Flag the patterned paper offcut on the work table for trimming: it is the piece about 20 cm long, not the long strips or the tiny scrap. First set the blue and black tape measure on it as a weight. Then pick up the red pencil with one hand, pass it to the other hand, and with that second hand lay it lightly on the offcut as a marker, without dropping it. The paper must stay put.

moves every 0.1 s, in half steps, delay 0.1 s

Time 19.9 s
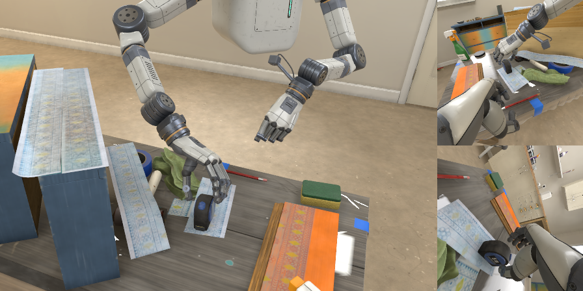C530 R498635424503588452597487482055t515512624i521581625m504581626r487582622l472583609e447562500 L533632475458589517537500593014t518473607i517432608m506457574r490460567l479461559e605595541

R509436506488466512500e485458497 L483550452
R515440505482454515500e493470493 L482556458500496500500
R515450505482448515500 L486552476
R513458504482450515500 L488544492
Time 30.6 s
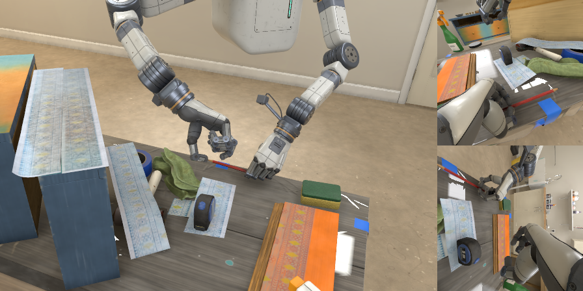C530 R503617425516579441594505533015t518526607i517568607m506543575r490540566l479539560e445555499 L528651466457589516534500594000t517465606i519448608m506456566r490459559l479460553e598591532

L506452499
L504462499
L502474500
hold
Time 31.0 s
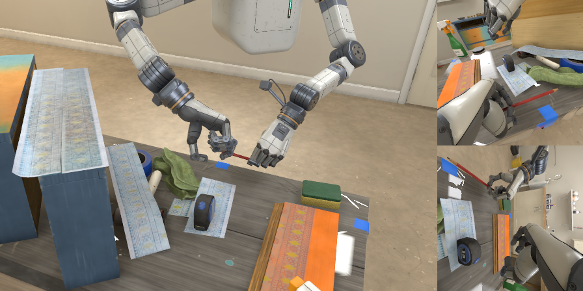C530 R503617425516579441594505533015t518526607i517568607m506543575r490540566l479539560e445555499 L528642466457589516534500594000t517465606i519448608m506456568r490459560l479460554e602590532

hold
L500500500
hold
hold
L505494495500502498500
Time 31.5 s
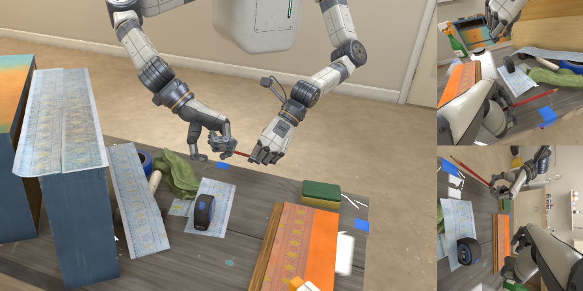C530 R502617425516579441594505533015t518526607i517568607m506543575r490540566l479539560e445555499 L529641466457589516534500594000t517465606i519448608m506456568r490459560l479460554e602590532

R502500502500498500500 L512488490499502494500
R509498506500494500500 L523478480500502490500
R521494515498490500500 L533468472501502486500
R540490529494480501500 L542460464502504479500
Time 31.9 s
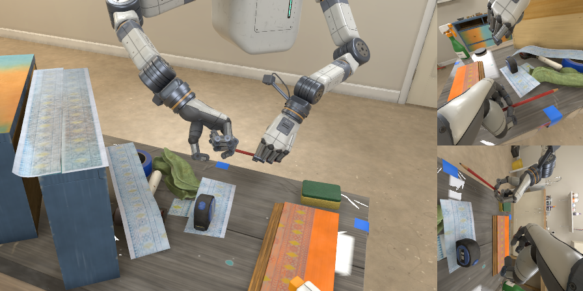C530 R504617426518579442593505535015t518526607i517568607m506543575r490540566l479539560e445555498 L532638463463591516535498594000t517465606i519448608m506456568r490459560l479460554e603587530

R556484543492470499500 L547454459502506475500
R570480552490462500500 L547452459502506477500
R582478558490458500500 L549454459502504475500
R586476562489456498500 L549454459500504476500
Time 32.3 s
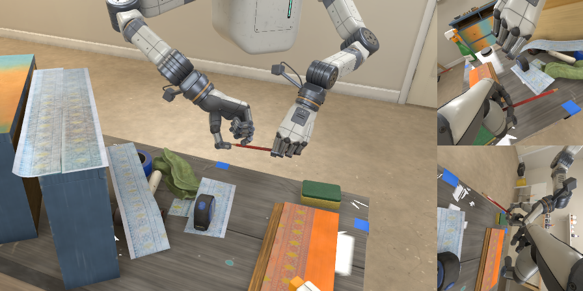C530 R520612438534575443580509559015t518526607i517568607m506543575r490540566l479539560e446556498 L545627453482597519538489592000t517465606i519448608m506456568r490459560l479460554e604576520

R584478560489456498500e519516482 L547456459500504478500
R581482554490458500500e526516475 L542460462502504479500
R573490546490464500500e530524476 L535466469501504482500e493450473
R559504532494472499500 L526474477499504486500e498456480
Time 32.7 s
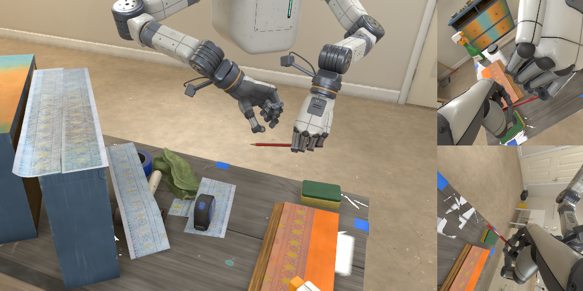C530 R538608450551570450558514580015t518526607i517568607m506543575r490540566l479539560e451560493 L555618445498598520538483591000t518465606i519448608m506456568r490459560l479460554e603565514

R544518516496480499500 L518484485501502492500e498472488
R527528501 L507494493e497488494
R515534493500496500500 L504498497500500498500
R507528493
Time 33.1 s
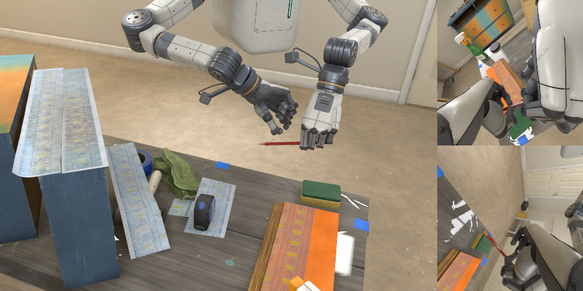C530 R545614451556569454551515585015t518526607i517568607m506543575r490540566l479539560e457566491 L557616443502598520538481590000t517465606i519448608m506456568r490459560l479460554e602562512

R503518495
hold
R500502498
hold
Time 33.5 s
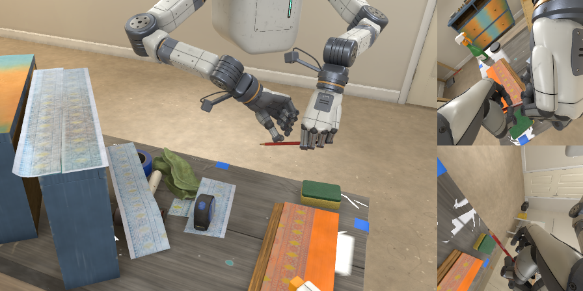C530 R546616450556569454550515585015t518526607i517568607m506543575r490540566l479539560e458567490 L557616443502598520538481590000t518465606i519448608m506456568r490459560l479460554e602562512

hold
R502504500500502500500t500501499
R504508499502502502500t500503499i500498500m500500498r500500499l500500499
R506514499503502504500t500501500i499500500m500500499r500500501
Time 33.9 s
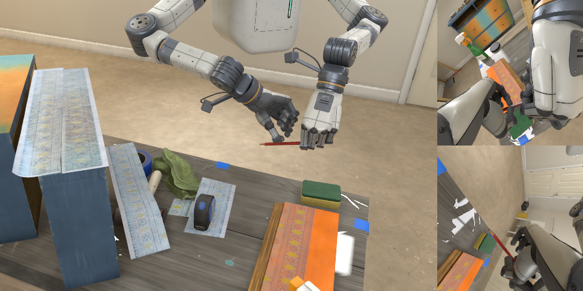C530 R546617450556569454551515585014t518527606i517568607m506543575r490540566l479539560e458568490 L557616443502598520538481590000t518465606i519448608m506456568r490459560l479460554e602562512

R506516497503504504500t500502500i500498500r500500499
R504516499t500499500i500499500m500500501r500500501
R504512499502502502500l500500501
hold
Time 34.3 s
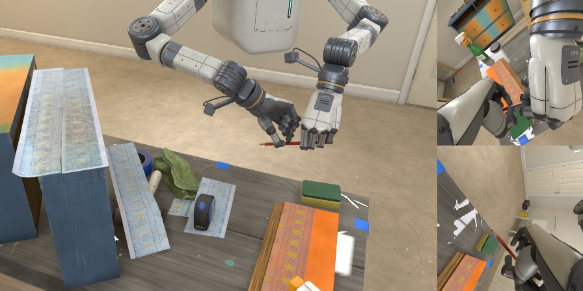C530 R547620450553571454552514584012t518528606i517566607m506543574r490540566l478539559e460569490 L557616443502598520538481590000t517465606i519448608m506456568r490459560l479460554e602562512

hold
hold
Rt500505500i500495500
hold
Ri501495500
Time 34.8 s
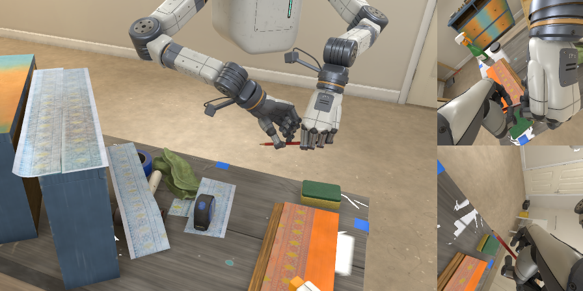C530 R547620450553572455553514584010t517529606i518564608m506543574r490540566l478539560e460569490 L557616443502598520538481590000t517465606i519448608m506456568r490459560l479460554e602562512

Ri501495500
Rt500501500i501495500
Rt500502500i500495500
Rt500503500i500495500
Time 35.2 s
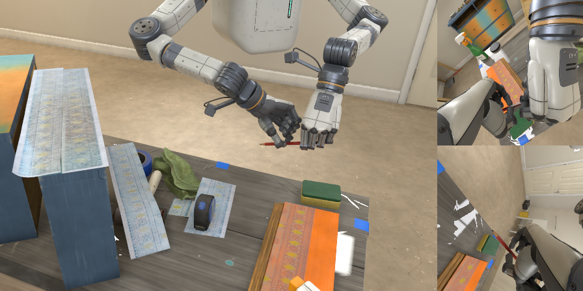C530 R547620450553572455553514584003t517532606i519558608m506543574r490540566l478539560e460569490 L557616443502598520538481590000t517465606i519448608m506456568r490459560l479460554e602562512

Rt500504500i500495500
Ri501495500
Rt500501500i500499500 Lt501496499l500500501
Rt500500499i500498498m500500499r500500499l501500499
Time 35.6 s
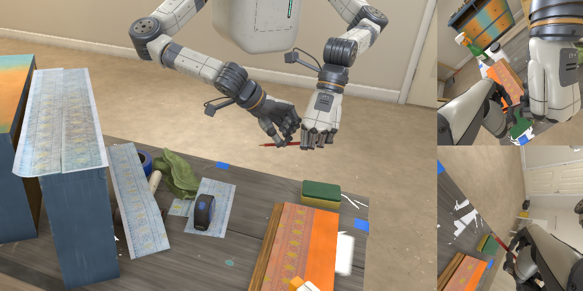C530 R547620450553572455553514584000t517535607i519554609m506543574r490540566l478539560e460569490 L557616443502598520538481590000t518465606i519448608m506456568r490459560l479460554e602562512

Rt501502498i501497497m500500497r500500497l501500497
hold
Rt501504499i501496499m500500497r500500497l501500497
Rt500504499m500500497r500500497l500500498
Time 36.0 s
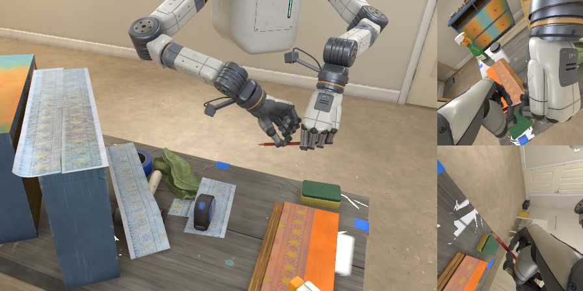C530 R547620450553572455553514584000t518535606i520553607m506543571r490540563l479539557e460569490 L557616443502598520538481590000t518464607i519447609m506456568r490459560l478460555e602562512

Rm500500497r500500497l500500498
Rt500504498m500500497r500500497l500500498
Rm500500497r500500497l500501498
hold
Ri500496498m500501498r500501498l500501498 Lt500499499i500502499
Lt500500499i500501500
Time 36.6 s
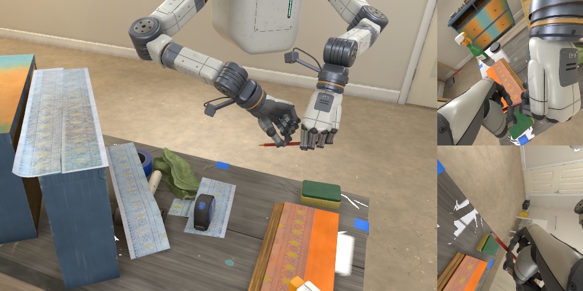C530 R547620450553572455553514584000t518536606i519553608m506544566r490540559l478540553e460569490 L557616443502598520538481590000t518464607i519447609m506456568r490459560l478460555e602562512

Lt500502500i500498500
Rm500500499r499502499 Lt500505501i500495500
Lt500510500i499486499m500500502r500500501l500500501
Lt499510500i498484499m500500504r500501503l500500502
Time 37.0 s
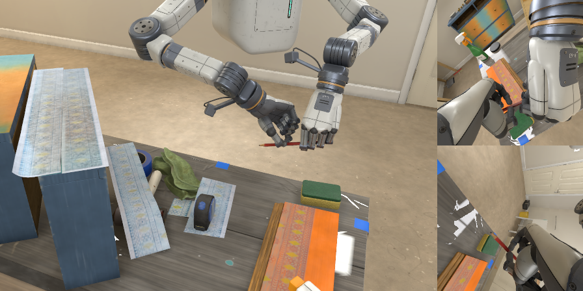C530 R547620450553572455553514584000t517535606i519553608m506544565r490542557l478541552e460569490 L557616443502598520538481590005t518470607i519441608m506456568r490459561l478460555e602562512

Lt499507501i498489500m500500505r500502503
Lt500502500i499495500m500500504r500501503l500500502
hold
Lt500500499r500500502
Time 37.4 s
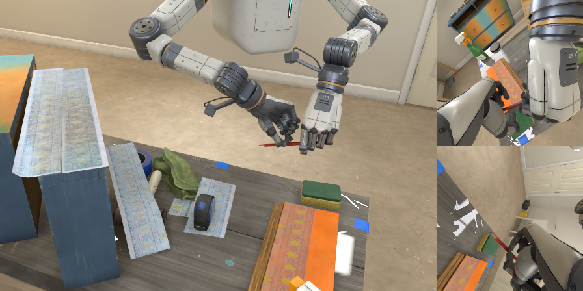C530 R547620450553572455553514584000t517535606i519553608m506544564r490542557l478541552e460569490 L557616443502598520538481590017t518476607i517430608m506457573r490460564l478460558e602562512

L500498500m500500501r500500502l501500501
L500492498
L502480498e507478495
L508468499l500501501e513470494
R498502498500502500500 L523460502e527474501
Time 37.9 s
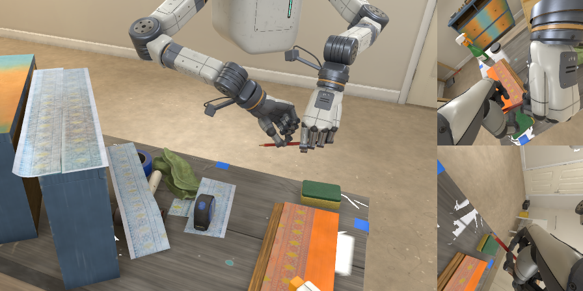C530 R547620450553572455553514584000t517535606i519553608m506544564r490542557l478541552e460569490 L557613443502598520539481590017t517476606i517430608m506457574r490460566l478460559e604558511

R493504497502506502500 L542458509
R487506496506514501500 L559458512
R481510493508522501500 L568464516l501500500
R474516490510528500500 L560474518
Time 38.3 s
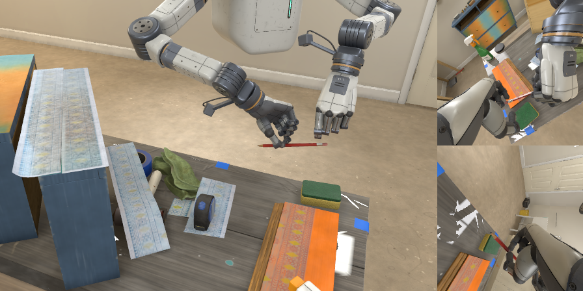C530 R545621449549573453559512580000t517535606i519553608m506544564r490542557l478541552e458569491 L567604445502598519538481590017t517476606i517430608m506457574r490460566l478461559e614554514

R467518488512534500500 L541484513
R463520488514536499500 L524490508
R465520488513536502500
R465520486514538501500
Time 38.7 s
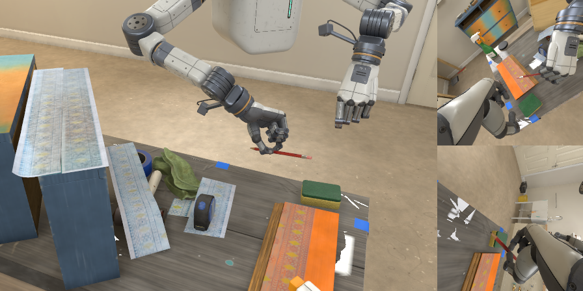C530 R538625447538577450574506567000t517535606i519553608m506544564r490542557l478541552e455568494 L575601447502598520538481590017t517476606i517430608m506457574r490460566l479461559e619554517

R465520486514536499500
R463522486514538499500
R465520486513538502500
R465520486513536502500
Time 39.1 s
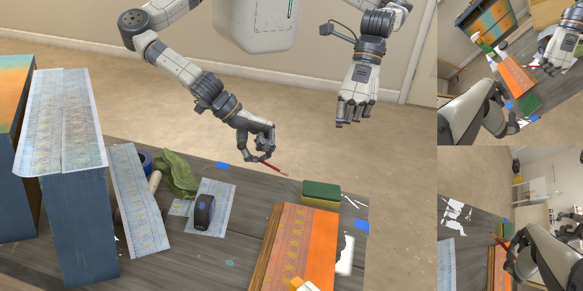C530 R530630444523583450590501543000t517535606i519553608m506544564r490542557l478541552e451566496 L575601448502598520538481590017t517476606i517430608m506457574r490460566l479461559e619554517

R465520486514536501500 L502500500
R465520484514536501500e494486499
R465520484514538501500
R465518484512538500500
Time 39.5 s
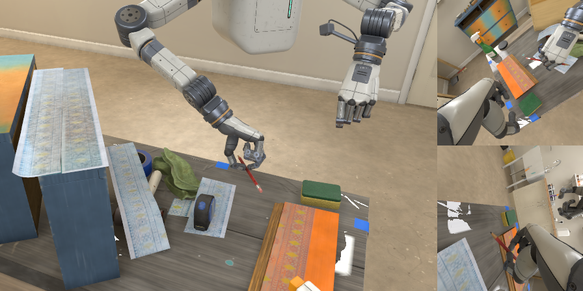C530 R522635441509588454599499517000t517535606i519553608m506544564r490542557l478541552e450564497 L575601448502598520538481590017t517476606i517430608m506457574r490460566l479461559e619554517

R465520486512536500500
R467524486512532500500
R471530487513528502500
R480534491508522501500
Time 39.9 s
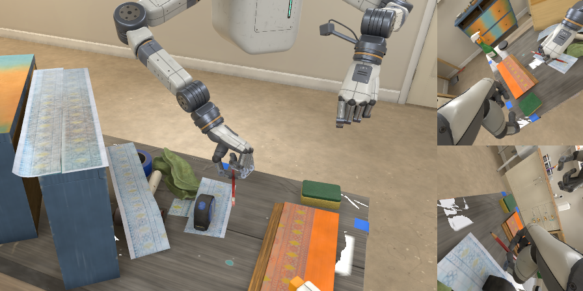C530 R513640437496593463599499488000t517535606i519553608m506544564r490542557l478541552e449563497 L575601448502598520538481590017t517476606i517430608m506457574r490460566l479461559e619554517

R487536494504514501500
R493530497502506500500
R498522500
R500514502
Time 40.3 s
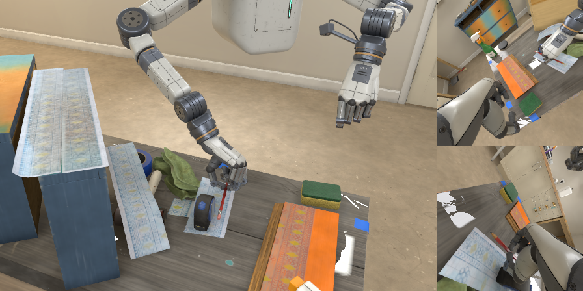C530 R510646436493594467598500479000t517535606i519553608m506544564r490542557l478541552e451566497 L575601448502598520538481590017t517476606i517430608m506457574r490460566l479461559e619554517

hold
hold
hold
R500504498
R498510498
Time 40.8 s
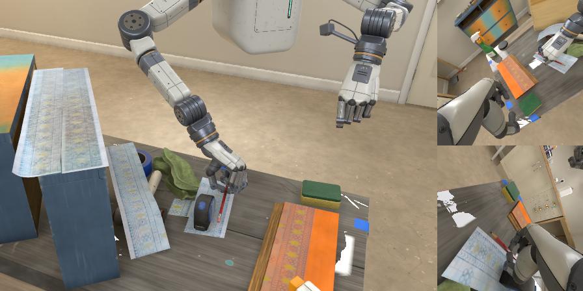C530 R510648437493594467598500479000t517535606i519553608m506544564r490542557l478541552e451567497 L575601448502598520538481590017t517476606i517430608m506457574r490460566l479461559e619554517

R498516500
R498520502
R500520500
R500518500
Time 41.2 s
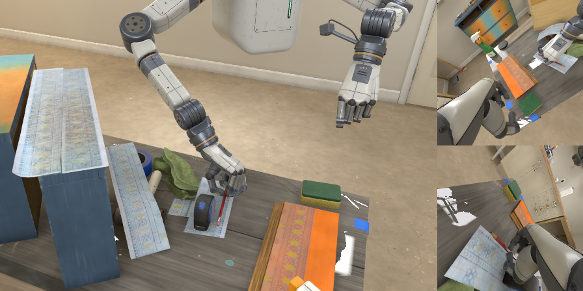C530 R510651437493594467598500479000t517535606i519553608m506544564r490542557l478541552e452569497 L575601448502598520538481590017t517476606i517430608m506457574r490460566l479461559e619554517

R500512500
R498510500
R500508500
R500506500
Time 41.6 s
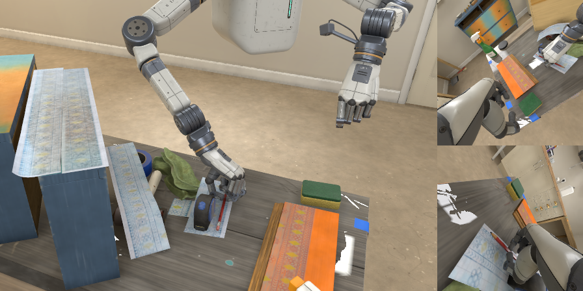C530 R510654437493594467598500479000t517535606i519553608m506544564r490542557l478541552e454571497 L575601448502598520538481590017t517476606i517430608m506457574r490460566l479461559e619554517

hold
hold
hold
R500502500498500500500
R500504500494500501500
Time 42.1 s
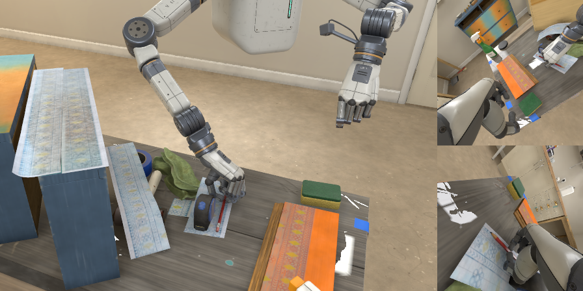C530 R510655437493594467598500479000t517535606i519553608m506544564r490542557l478541552e454571497 L575601448502598520538481590017t517476606i517430608m506457574r490460566l479461559e619554517

R502506502494498501500
R502504500496500501500
hold
R500500500498500500500
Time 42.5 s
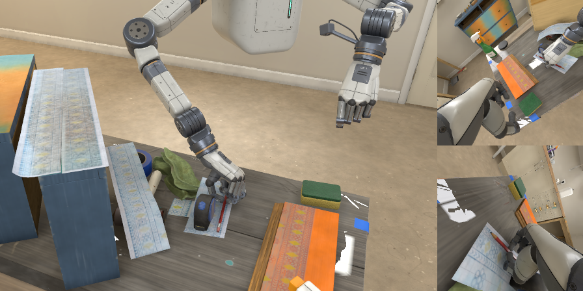C530 R510656437492593463598500479000t517535606i519553608m506544564r490542557l478541552e454572498 L575601448502598520538481590017t517476606i517430608m506457574r490460566l479461559e619554517

hold
hold
Rt501503499i501497498
Rt500501500i500499500
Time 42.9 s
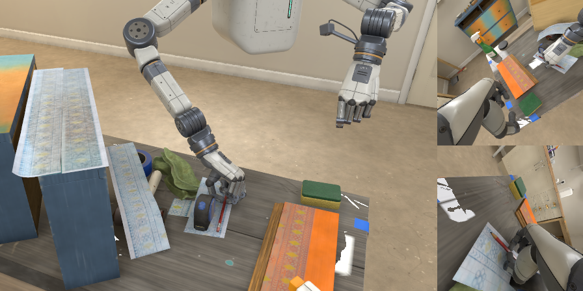C530 R510656437492592463598500479000t518535606i519553608m506544564r490542557l478541552e454572498 L575601448502598520538481590017t517476606i517430608m506457574r490460566l479461559e619554517

Rt500499500i500501500
Rt500497500i499503500
Rt500495500i499505500
Rt500491500i499511499m500499504r500499504l500499503
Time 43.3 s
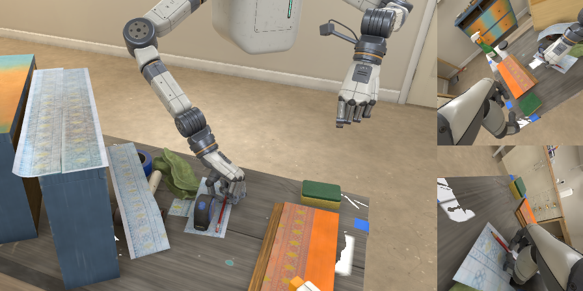C530 R510656437492592463598500479001t517533606i519555608m506544564r490542557l478541552e454572498 L575601448502598520538481590017t517476606i517430608m506457574r490460566l479461559e619554517

Rt500496500i499509499m500500504l500499504
Rt500499500m500500506l500499503
Rt500502500i500501500m500500506r500500502
Rr500500502l501500502
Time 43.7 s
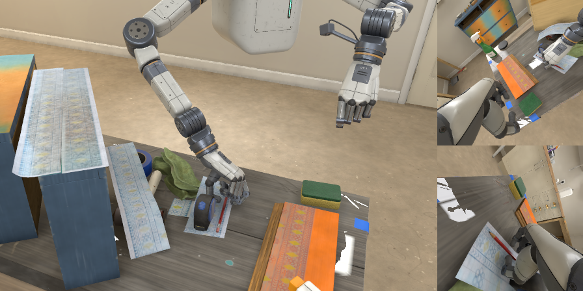C530 R510656437492592462598500479011t517529606i518565608m506544571r490541561l478539556e454572498 L575601448502598520538481590017t517476606i517430608m506457574r490460566l479461559e619554517

Rm500500503
R500496500r500500502
R500490500r500500502l500500502
R500478500
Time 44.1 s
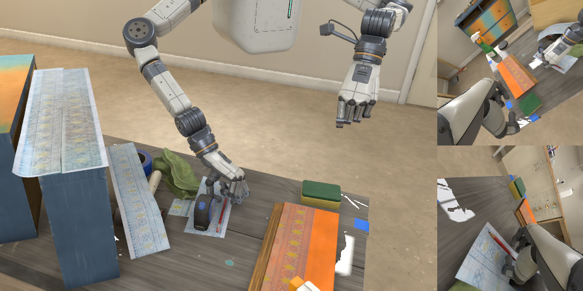C530 R510656437492592463598500479010t517529606i518565608m506544574r490541564l479540558e454572498 L575601448502598520538481590017t517476606i517430608m506457574r490460566l479461559e619554517

R500466500t499494500i499506500
R499450504t498485502i498515501r500499501
R501440508
R501430508
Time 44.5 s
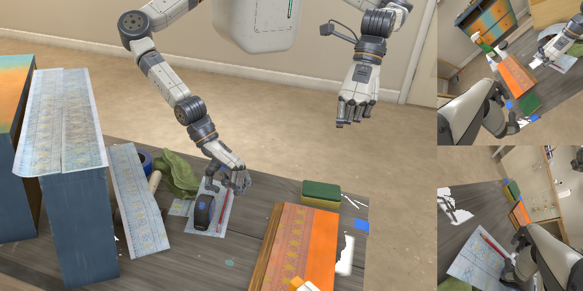C530 R510645437492592462598500479028t516517608i516577609m506544574r490541565l478539559e449565498 L575601448502598520538481590017t517476606i517430608m506457574r490460566l479461559e619554517

R504428509r500500501
R504428509
R502432510
R501448506
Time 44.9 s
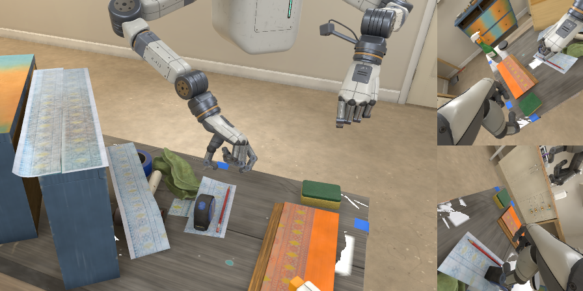C530 R511631439492592462598500479032t516515608i516579609m506544574r490541566l478539559e445559499 L575601448502598520538481590017t517476606i517430608m506457574r490460566l479461559e619554517

R501468504
R500486502
hold
R500500500
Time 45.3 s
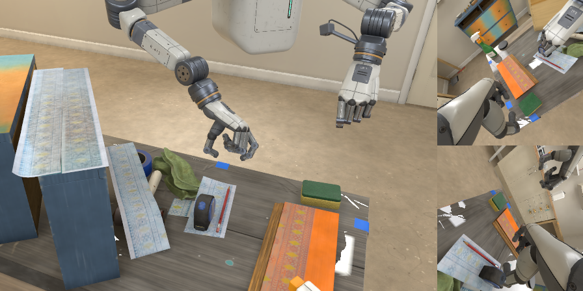C530 R511625440492592462598500479032t516515608i516579609m506544574r490541566l478539559e443554500 L575601448502598520538481590017t517476606i517430608m506457574r490460566l479461559e619554517

hold
hold
hold
hold
hold
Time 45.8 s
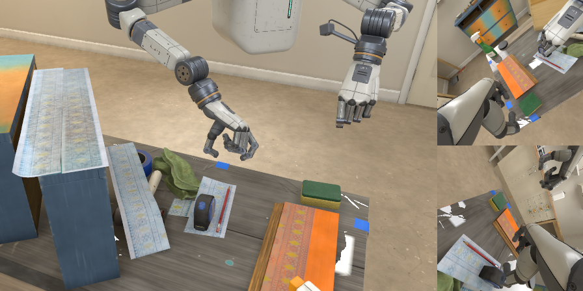C530 R511625440492592463598500479032t516515608i516579609m506544574r490541566l478539559e443554500 L575601448502598520538481590017t517476606i517430608m506457574r490460566l479461559e619554517

hold
hold
hold
hold
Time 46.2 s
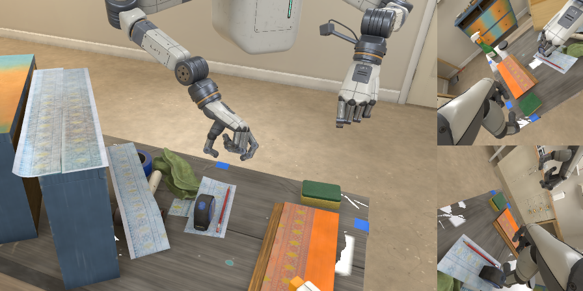C530 R511625440492592463598500479032t516515608i516579609m506544574r490541566l478539559e443554500 L575601448502598520538481590017t517476606i517430608m506457574r490460566l479461559e619554517

hold
hold
hold
hold
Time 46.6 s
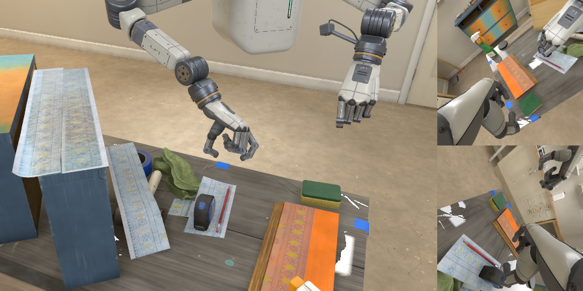C530 R511625440492592463598500479032t516515608i516579609m506544574r490541566l478539559e443554500 L575601448502598520538481590017t517476606i517430608m506457574r490460566l479461559e619554517

done
